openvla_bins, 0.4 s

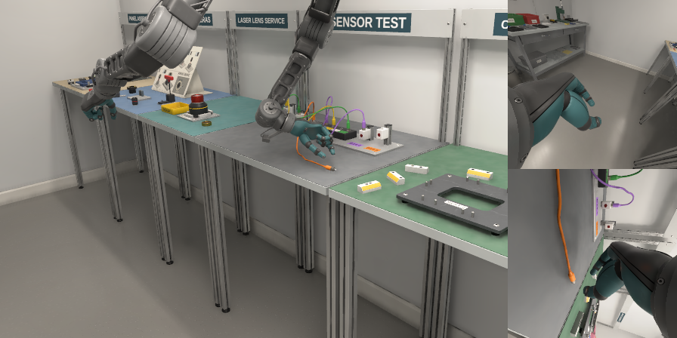R 227 -50 1542, 56 73 -40, 76 -26 59, 16, tips 15 25 124, 15 68 125, 6 44 74, -10 40 66. L -449 -161 1511, 16 54 83, 98 -4 -17, 15, tips 15 -26 124, 15 -68 125, 7 -44 75, -10 -40 66. Base. Camera 539, -6 -94 -34

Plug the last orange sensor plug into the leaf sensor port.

129 141 133 128 127 128 40 128 128 128 128 128 128 128 128 128 128 128 128 128 128 128 128 128 128 41 128 128 128 128 128 128 128 128 128 128 128 128 128 128 128
